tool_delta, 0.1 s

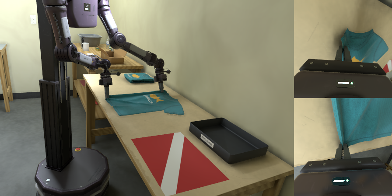R -217 518 1327, 14 95 -27, 45 -31 -84, 4. L 156 518 1529, 18 92 -34, 44 -39 -81, 5. Base. Camera 1346, 3 36 93, 100 -9 0

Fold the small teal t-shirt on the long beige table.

R500500499500501500528 L500500500500500500527 B500500500
